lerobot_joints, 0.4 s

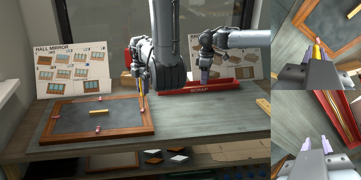R joints -17 6 -15 104 -13 -86 -11, 305 -157 132, 0 0 -100, 65 -76 0, 40. L joints -14 4 -17 105 13 -90 108, 335 166 155, 0 -1 -100, 98 22 0, 27. Torso joints 786. Base. Camera -538 593 671, 81 -36 -47, -44 -90 -6
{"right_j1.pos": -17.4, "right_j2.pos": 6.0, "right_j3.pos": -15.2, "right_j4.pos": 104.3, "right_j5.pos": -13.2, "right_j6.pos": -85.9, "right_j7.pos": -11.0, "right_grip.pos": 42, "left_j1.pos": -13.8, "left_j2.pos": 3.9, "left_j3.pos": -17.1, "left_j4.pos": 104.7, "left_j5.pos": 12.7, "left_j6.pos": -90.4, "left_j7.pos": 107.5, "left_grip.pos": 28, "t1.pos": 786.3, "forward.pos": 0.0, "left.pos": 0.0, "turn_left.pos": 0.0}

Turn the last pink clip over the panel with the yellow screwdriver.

{"right_j1.pos": -17.4, "right_j2.pos": 6.0, "right_j3.pos": -15.2, "right_j4.pos": 104.3, "right_j5.pos": -13.2, "right_j6.pos": -85.9, "right_j7.pos": -11.0, "right_grip.pos": 42, "left_j1.pos": -11.1, "left_j2.pos": 3.4, "left_j3.pos": -16.6, "left_j4.pos": 102.4, "left_j5.pos": 20.4, "left_j6.pos": -90.8, "left_j7.pos": 116.8, "left_grip.pos": 0, "t1.pos": 786.4, "forward.pos": 0.0, "left.pos": 0.1, "turn_left.pos": 0.0}
